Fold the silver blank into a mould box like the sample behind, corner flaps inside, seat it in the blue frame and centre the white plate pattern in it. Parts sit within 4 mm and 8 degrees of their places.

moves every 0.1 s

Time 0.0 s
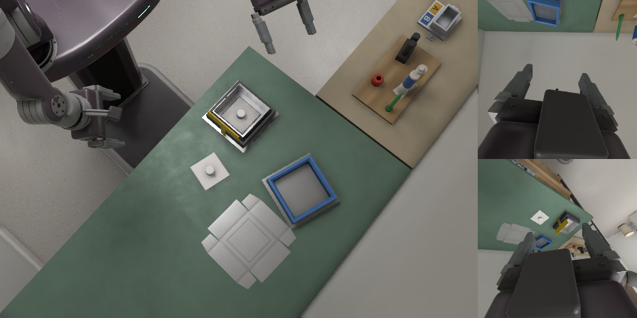C575 R440757340534592521488482598094e399649364 L538749385541554426587500549094e483657438

R499499501 L499499501
B499500496
B498499485
R499500500 L499499500 B496497470
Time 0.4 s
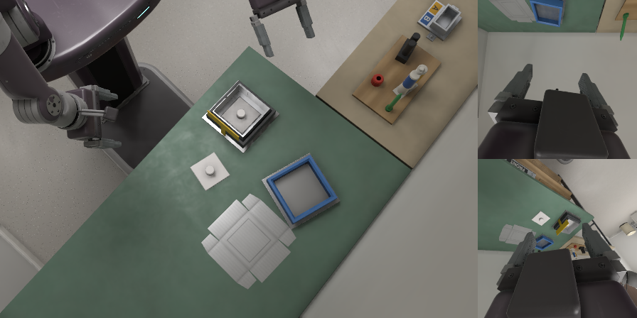C575 R438757340534592521490482598094e397649364 L537749383539554426588501547094e483657437

B493496455
B491496444
B490496436
B490495431
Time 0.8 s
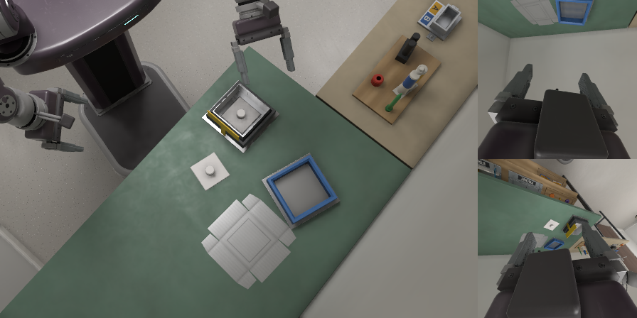C575 R417757338537592514508482598094e384649368 L523749361525554420596500530094e481657427

B489495429
B489495432
B491495438
B492496446
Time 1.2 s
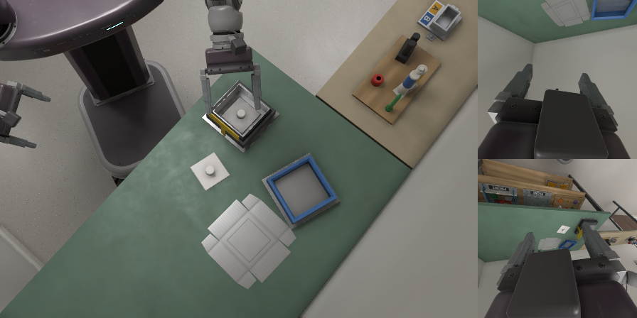C575 R395757340540592506528482594094e368649377 L503749342508554416600500510094e475657414

B494497458
B496498472
R501499501 B498499487
hold
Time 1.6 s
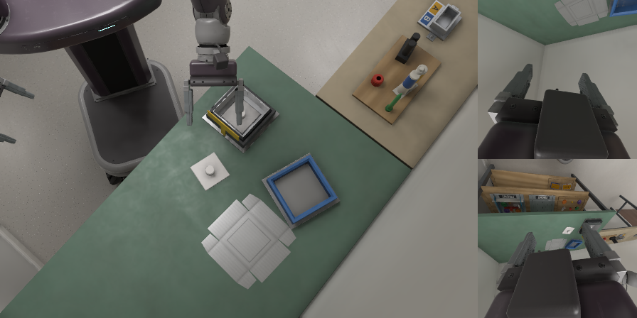C575 R388757342540592503534482592094e362649382 L495749336502554416600500503094e472657409

hold
hold
hold
hold
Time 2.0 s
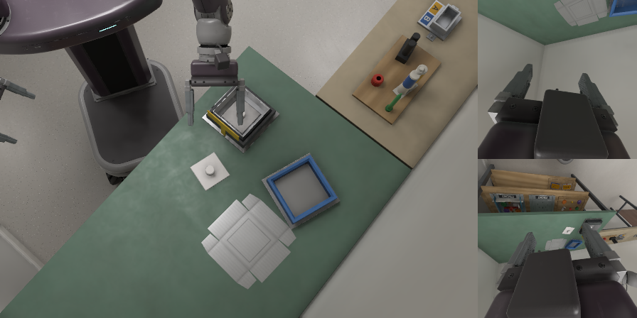C575 R388757342540592503534482592094e362649382 L496749336502554416600501503094e472657409

R501505499500496504497 L501506499503506495495
R504510498501491507492 L503514498507513490488
R506513496501488509500 L506520496510518486500
R506515495500487510495 L507523494512522483492
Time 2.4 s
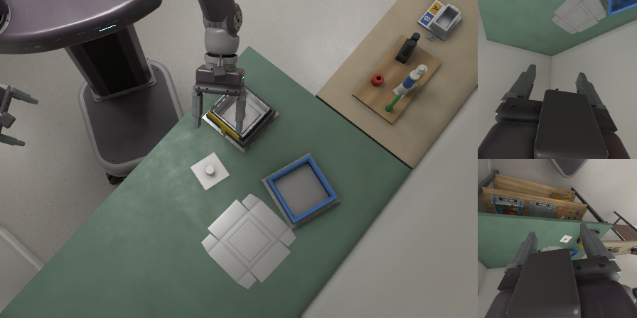C575 R390762340528595509523484596081e365650376 L497756334495564423597485481074e475659405

R506517495500486511500 L507525494512524481500
R505518495499484512495 L507524494512524480493
R505519495496483510500 L507523493511523480500
R505520495494483508495 L507522492510523480493
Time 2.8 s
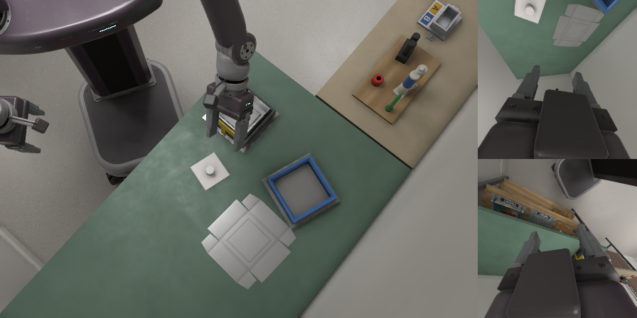C575 R392769338512599511504488599076e372654368 L500766331490577437579467448067e480663397

R504520495493482506500 L507522491509524480500
R503519494491482504495 L507522489508524480493
R503519494490482503500 L507522487507524480500
R504519494489482502496 L508521486507524480493
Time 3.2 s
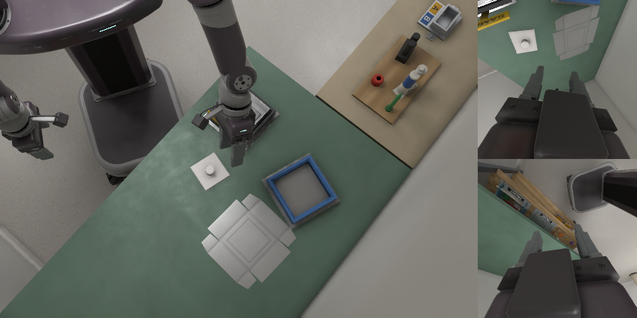C575 R394779334502600499473501596062e379659363 L504778325495588452537457418046e482670388

R503519495488484499500 L508520486507524479500
R503519495487485496496 L508520485506524479493
R502518495486485494500 L507520483505524479500
R502517494486486493496 L507520481504524479493
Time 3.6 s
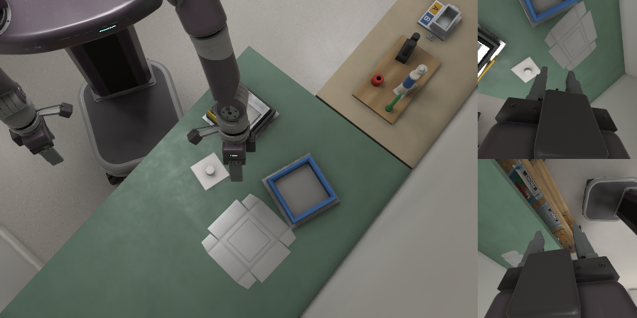C575 R396788332511598481452522585054e382663359 L508788318507591460490461409032e482677378

R502517495486487493500 L507520480504525479500
R502517495485488492496 L507519479504525480493
R502516496485490490500 L507519477503524479500
R502515497485491488497 L507518475502524479493
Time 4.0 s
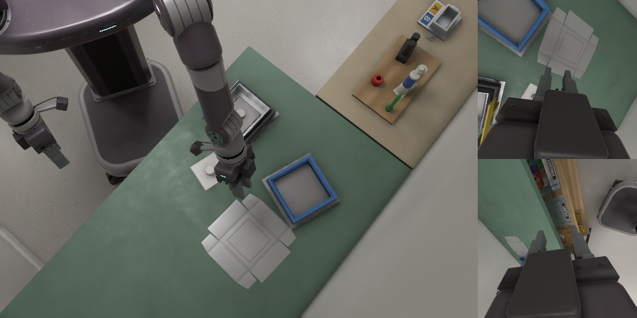C575 R398795330528589464443546569047e382673352 L511798308521589459446476420018e482687369

R501515497485492487500 L507518475502525479500
R500514497485493487496 L506518475501525479494
R500514497484495486500 L506518472500525479500
R500513498484496486497 L505518471500525479496
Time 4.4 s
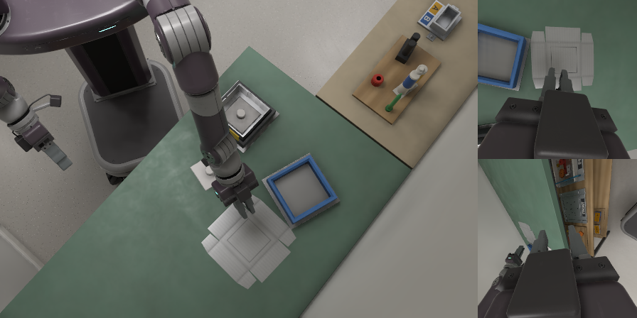C575 R399801328547574451448568552043e376691341 L514805298529583452418496443012e481699362

R499512498485497486500 L505518471499525479500
R499512498486499485500 L505518471499524480494
R499511499487500485500 L504518474499522483500
R498510500487499487496 L503518479499518486500
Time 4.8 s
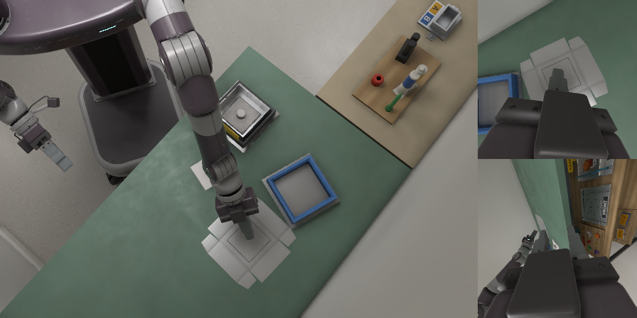C575 R400807327563547439466588533036e365714336 L516815283532572439405525479000e481714358

R498508500489499489500 L502518489499511491500
R498506500491500491500 L501515496499505496500
R499503501495500494500 L500508500
R499501502 L500503502
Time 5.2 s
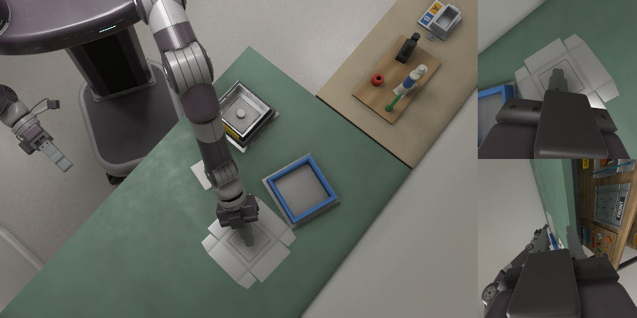C575 R399809327568533435477595523036e358728336 L517820281532570436406530486000e481724357

hold
hold
R500500500499500500500
hold
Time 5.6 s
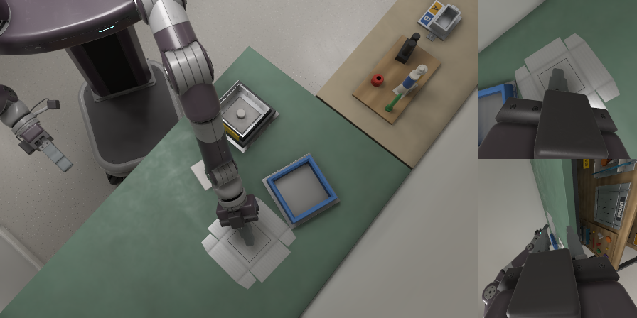C575 R399809327568532435477595522036e357729336 L517821281532570436406530486000e482724357

hold
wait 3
R500498502 L500498502
hold
hold
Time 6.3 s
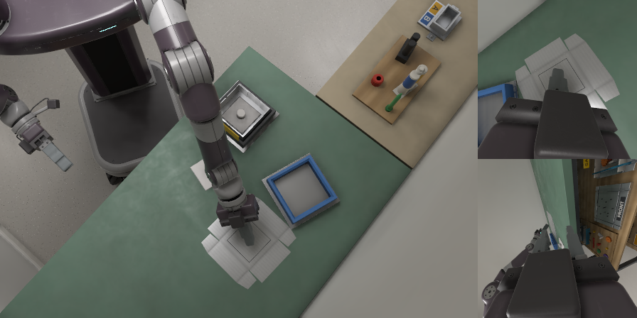C575 R399809327568532435477595522036e357729336 L517820281532570436406530486000e482723357

hold
L503504503
R499499501 L509514506
L510517506
L505513504
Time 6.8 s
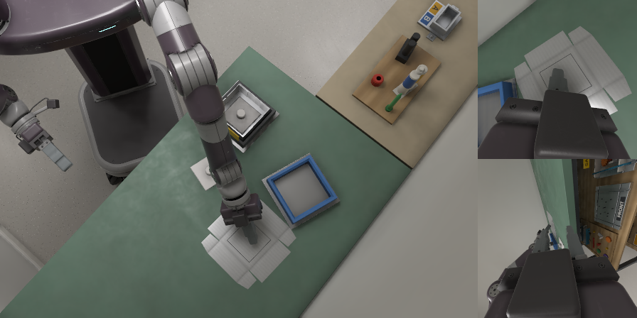C575 R399809327568532435477595522036e357729336 L520825283532570436406530486000e483728358

L501507502
hold
L500505503501500500500
L500504503
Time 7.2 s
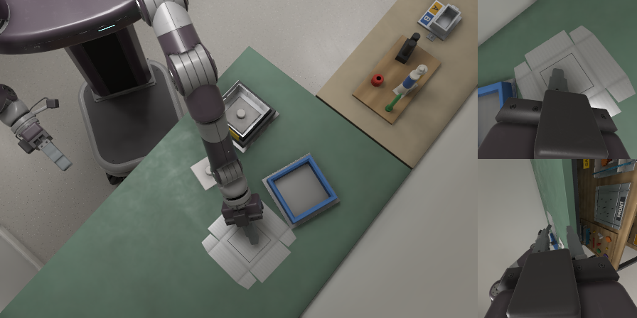C575 R399809327568532435477595522036e357729336 L520826283532569435406530485000e484730358

L497504502
L492503501
L484503499502500501500
L478503498
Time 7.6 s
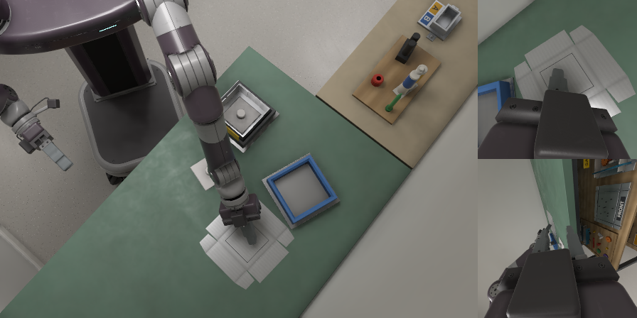C575 R399809327568532435477595522036e357729336 L518826283533569436406530485000e482729358

L474502496502501501500
L472503496503500501500
L471503495
L470503496502500501500
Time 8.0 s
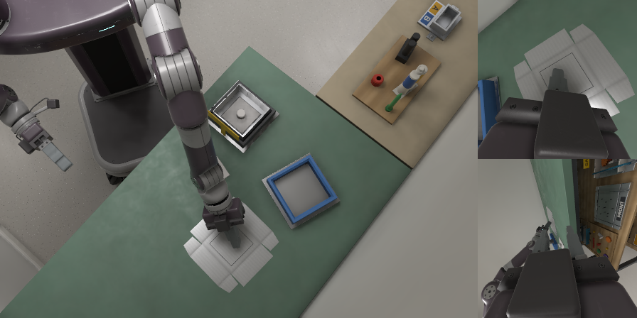C575 R399809327568532435477595522036e357729336 L507826280532572438406530486000e475727355

L470503496502500502500
L471503495502500502500
L471503496503501501500
L470503497503501501500
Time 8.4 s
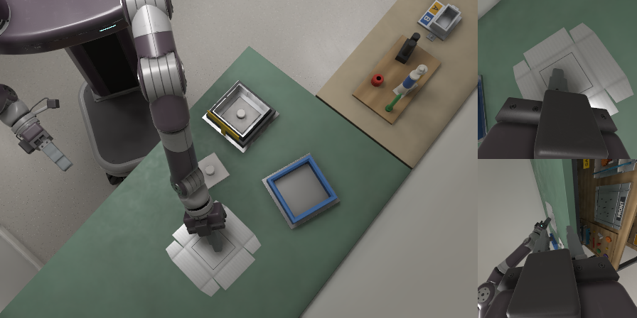C575 R399809327568532435477595522036e357729336 L496826278531573439405529486000e468726353

L470503500
L471503503502500501500
L472503507503500502500
L472503511
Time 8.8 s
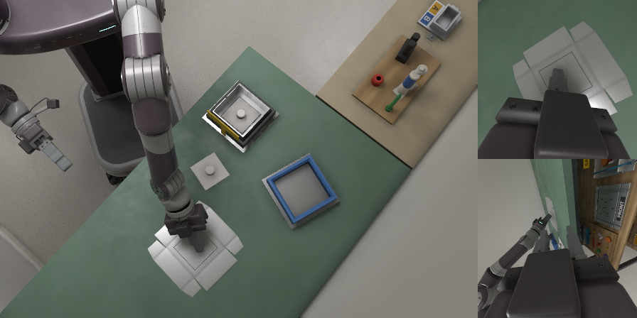C575 R399809327568532435477595522036e357729336 L484826277530575442405528487000e460724351

L473503514502500501500
L473503515503500502500
L473503515
L473503516503501502500
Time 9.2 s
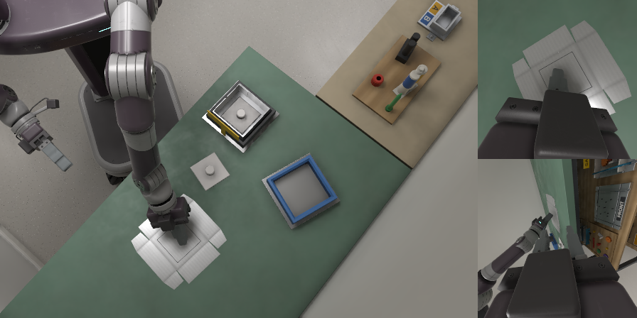C575 R399809327568532435477595522036e357729336 L473826282529577443405527488000e453721351

L474502516
L474502516503500501500
L474502516503500501500
L474502516503500502500
